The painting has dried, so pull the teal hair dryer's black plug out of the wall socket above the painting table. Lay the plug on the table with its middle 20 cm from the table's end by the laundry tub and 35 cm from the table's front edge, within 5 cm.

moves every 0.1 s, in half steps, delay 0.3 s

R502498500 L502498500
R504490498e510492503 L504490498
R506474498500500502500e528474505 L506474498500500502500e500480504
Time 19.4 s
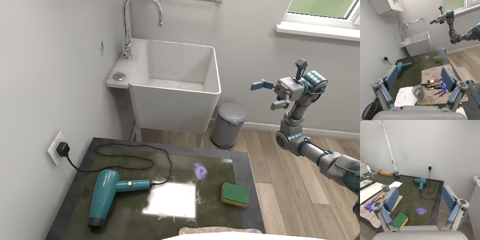C545 R574595379407506464464503593096e643668403 L533598222498514599595532497096e581652148

R510456499e538456506 L510456499e502464506
R510446499e538442506 L510446499500500502500e500454508
R504442500e536434508 L504442498e498448510
R500448502e530440506 L498448500e500450508
R500456500e524448501 L498456502e502454508
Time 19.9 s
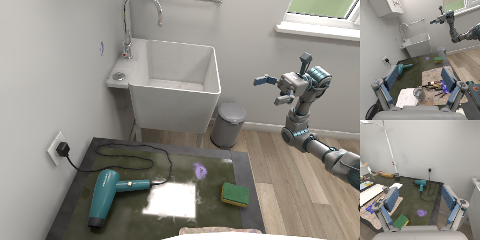C545 R575586379407505464464503593096e650659404 L535589221498514599594533497096e581644149

R500460500e524452501 L500460500e504460506
R498466500e524456499 L498468500500500498500e506464506
R496482500e522472497 L496484500e506476504
R498498500500500498500 L498496500
hold
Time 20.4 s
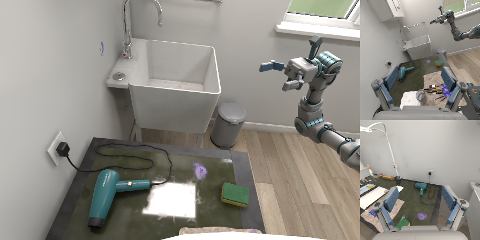C545 R574575379407505464464503593096e657644405 L534578222499514599594533497096e582632151

hold
hold
hold
B504500504
R502496500 B515501515
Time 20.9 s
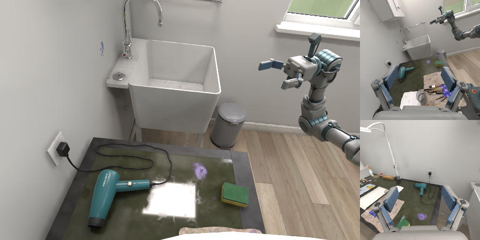C545 R573575379407506464464503593096e659643405 L533578222499514599595532497096e583631151

B531503530
B544505543
B551506550
B553506552
B548505548
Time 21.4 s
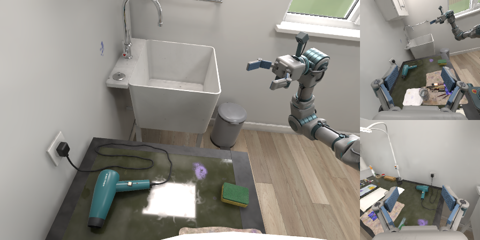C545 R553575373410506457457504590096e636643405 L526578213490514598594532505096e581631145

B538504538
L508494500500500500500 B523502523
L510494503
hold
hold
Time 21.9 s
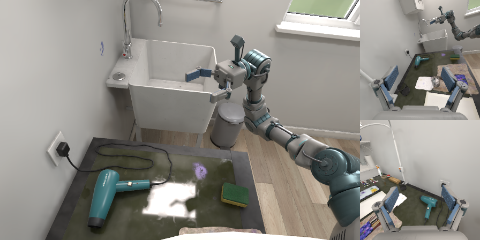C545 R514575354418507443443503582096e592643400 L512578192475514596593532519096e578631135

hold
hold
hold
hold
hold
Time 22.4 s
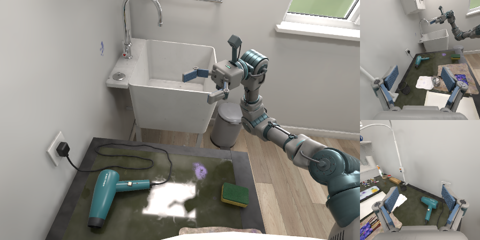C545 R515575355418506443443504582096e592643400 L513578193475514596593532519096e578631135

hold
R486508498501504498500
R468520497502508494495
R445536496503514488500
R430546496506518487491
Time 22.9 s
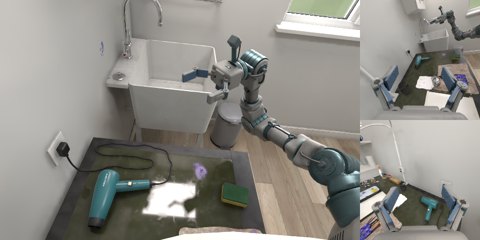C545 R514576355417507444444504583096e592642400 L513578193475514596593532519096e578631135

R423552494506520487500
R418554495506522485497e482468505
R416554496506522485500e462476495
R416554496505522485496
R418556495505522485500
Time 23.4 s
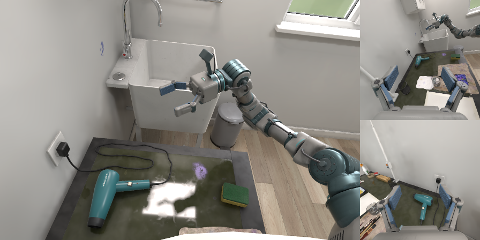C545 R494589353411520458459506591083e591636402 L513578193475514596593532519096e578631135

R418554495506522485497
R417554492506522485500
R417554492506522485496
R419556493506522485500
R418556495505522485497
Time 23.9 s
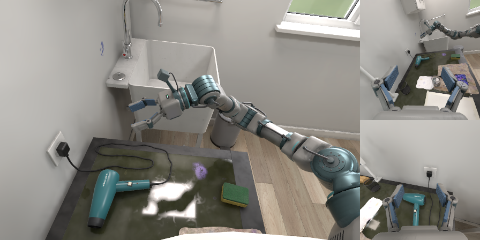C545 R471604352409535477478505597076e574636395 L513578193475514596593532519096e578631135

R416554494505522485500
R419552493506520485497
R423550494506518487500
R428546497505514491500
R444536498504510495500
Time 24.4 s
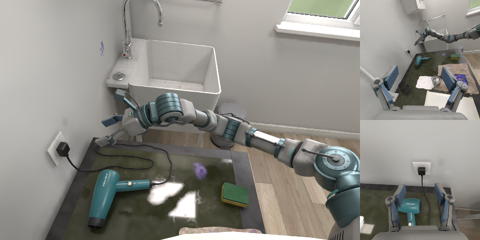C545 R447620350413549497497502600065e556638380 L513578193475514596593532519096e578631135

R463522499
R483508501
hold
hold
R502498501
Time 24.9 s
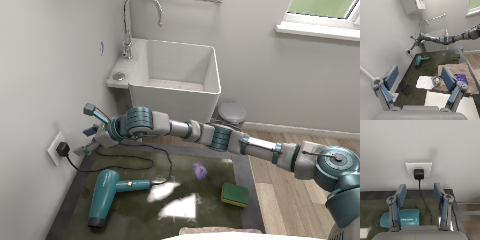C545 R433629350415553504505499600065e548636370 L513578192475514596593532519096e578631135

hold
R493504502
R485510502
R481512501
R481512501
R481512501
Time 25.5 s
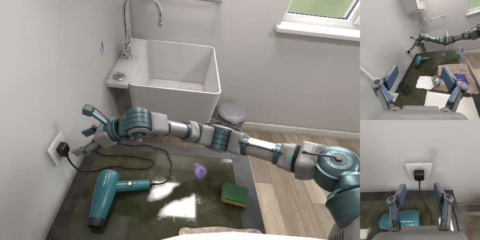C545 R432630350415553504505499600065e547636369 L513578192475514596593532519096e578631135

R481514501498502499500
R481514501
R481512501
R481512501
R481512501
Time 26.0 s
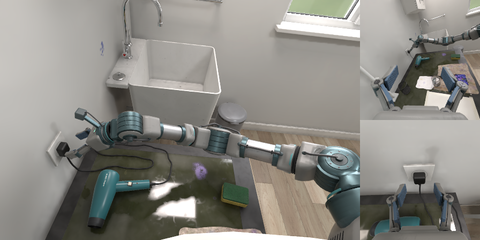C545 R426634350416553504505500600065e544636364 L513578193475514596593532519096e578631135

R480512503
R480510503499500502500
R484508504
R489508503
hold
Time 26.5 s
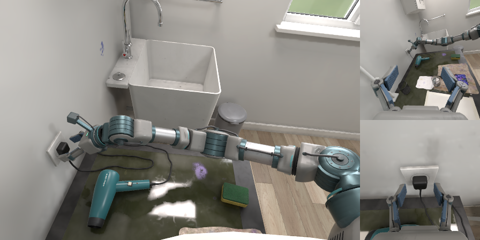C545 R420638350416553505506500600065e541634360 L513578192475514596593532519096e578631135

hold
hold
R503496503500500500460
R502498501500500500460
R502498501500500500460
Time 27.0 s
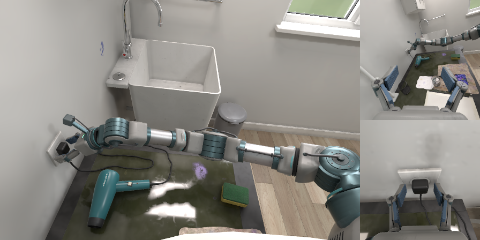C545 R417640350415553504506500600065e540633358 L513578192475514596593532519096e578631135

R504496501500500500460
R504496501500500500462
R504496501
R506496502
R513496500
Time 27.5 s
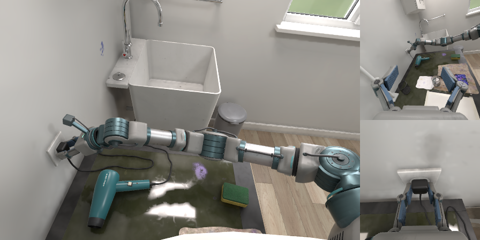C545 R417640350415553505506500600035e540633358 L513578192475514596593532519096e578631135

R523496500
R534494499
R546494499
R552494499
R546494499
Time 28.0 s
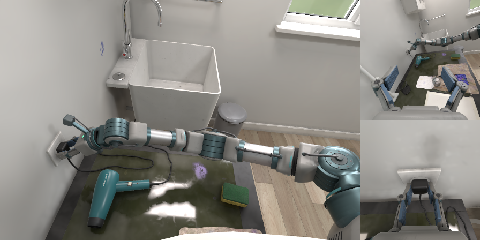C545 R417640350415552505506500600035e541635360 L512578193475514596593532519096e578631135

R532496499
R525498499
R527496500
R531494501
R531492501
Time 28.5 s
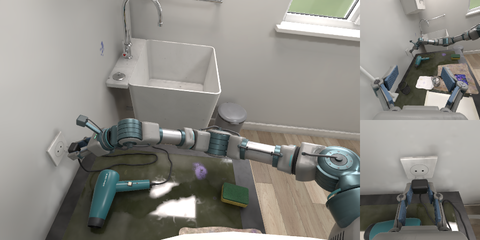C545 R427640349415553505506500600035e547640367 L513578192475514596593532519096e578631135

R527496500
R516496501
hold
hold
hold
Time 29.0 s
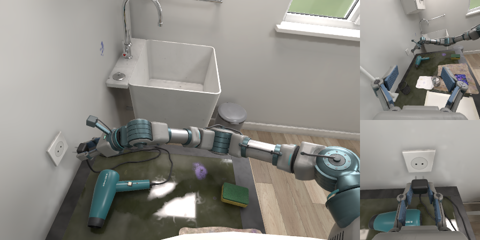C545 R434639349415553505505500600035e551642371 L513578193475514596593532519096e578631135

hold
hold
R504494501
hold
R503494503
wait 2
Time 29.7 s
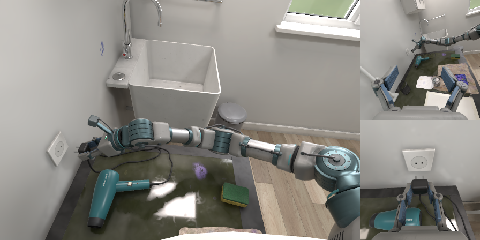C545 R435639349415553504505500600035e551642371 L513578193475514596593532519096e578631135

hold
R515492498504492501500
R530490496508484502500
R543486496510476503500
R550482494512470503500
R554482493514468502500
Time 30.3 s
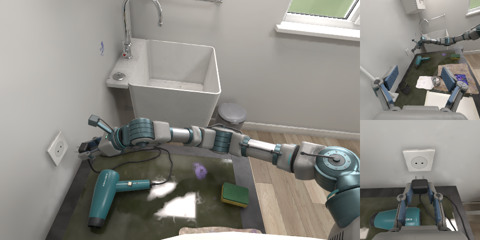C545 R437638349415553502502498600035e553642374 L513578192475514596593532519096e578631135

R554482493516466503500
R556484494516466503500
R557482492515466505500
R557482492513466504500
R557482492514464502500
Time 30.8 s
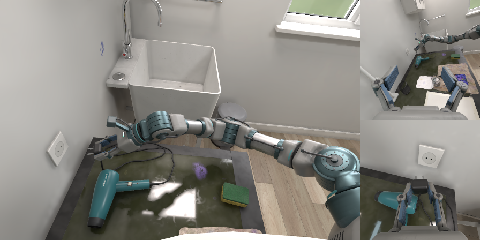C545 R450635347415551485475485595035e564640386 L513578193475514596593532519096e578631135

R557484492516464503500
R557484492516466503500
R556488494515468505500
R554494493517468505500
R554502495519468506500
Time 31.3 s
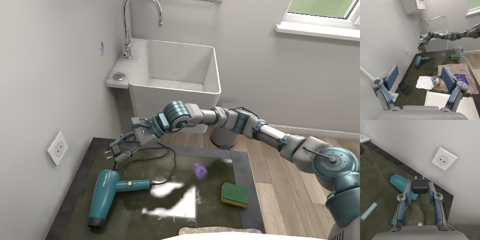C545 R465631344421551467447470580035e575635396 L513578193475514596593532519096e578631135

R551508496521468506500
R551514496521470506500
R549520498521472508500
R546528499522472511500
R544534500524474511500
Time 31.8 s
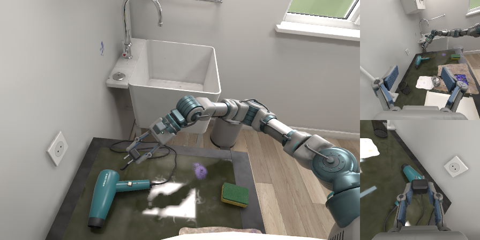C545 R479632343429554455430455555035e586630402 L513578193475514596593532519096e578631135

R543540502526476512500
R541546502526476512500
R539550501525476514500
R539554503525478514500
R539556503525478514500
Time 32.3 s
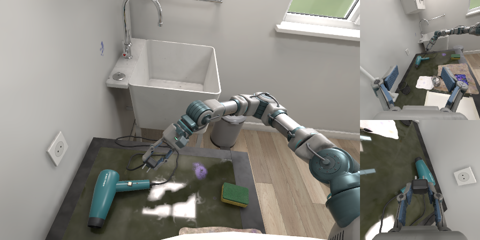C545 R491642342435558451426438525035e597623407 L513578193475514596593532519096e578631135

R537554503525478514500
R534552504525480516500
R532550503521482513500
R524544503516488509500
R515538500509492505500
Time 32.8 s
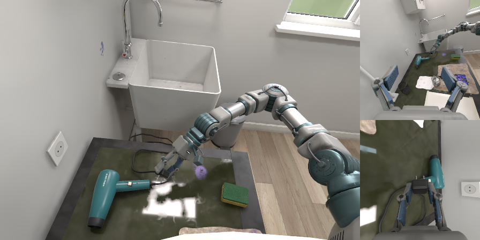C545 R500658343437561451433426494035e605615409 L513578193475514596593532519096e578631135

R508534500504496501500
R504528501
R504516501502500501500
hold
hold
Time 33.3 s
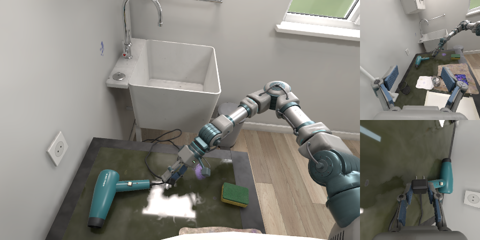C545 R505670343438562452439423481035e605615409 L513578193475514596593532519096e578631135

hold
hold
hold
R504494501498500499510
R508490502500500500513
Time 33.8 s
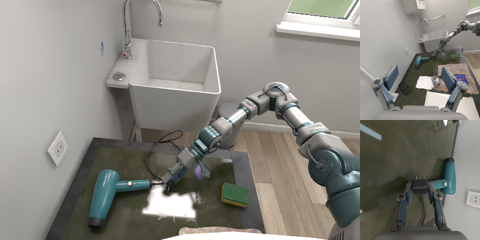C545 R505671343437562452439423480035e605616409 L513578193475514596593532519096e578631135

R512482508
R519472512500500500509
R521466514
R521460514500500500515
R523442515
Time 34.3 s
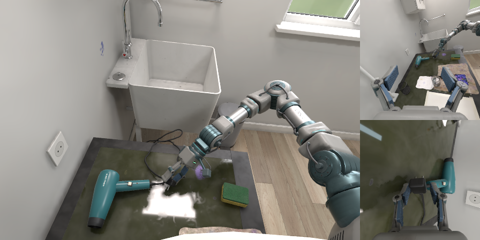C545 R506669344437562452439423480050e607609410 L513578193475514596593532519096e578631135

R525422516500500500525
R525410516
R525412516498498499519
R521428513498498501500
R514450508
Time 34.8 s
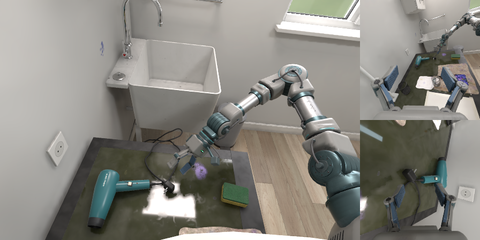C545 R512654349437562453439423480085e615589408 L513578193475514596593532519096e578631135

R507474504500500500500
hold
hold
hold
hold
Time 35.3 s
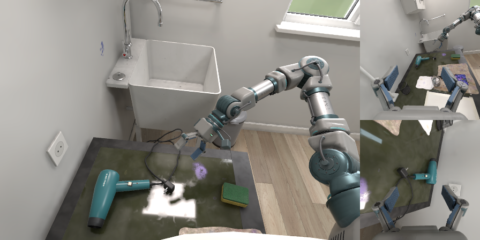C545 R516640351437562452439423480096e622585406 L513578193475514596593532519096e578631135

hold
hold
hold
hold
hold
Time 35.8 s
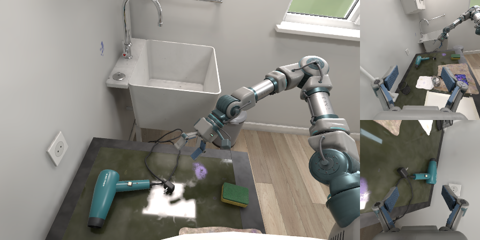C545 R516640351437562452439423480096e622585406 L513578193475514596593532519096e578631135

hold
hold
hold
hold
hold
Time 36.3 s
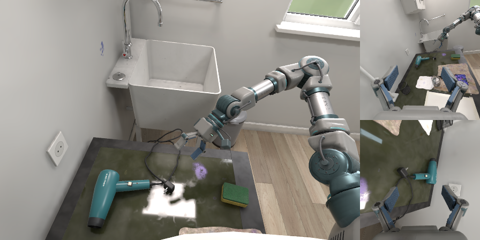C545 R516640351437562452439423480096e622585406 L513578193475514596593532519096e578631135

hold
hold
hold
hold
hold
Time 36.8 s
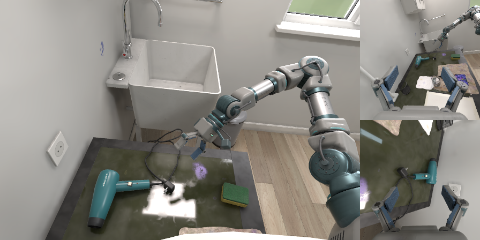C545 R516641351437562452439423480096e622585406 L513578193475514596593532519096e578631135

done
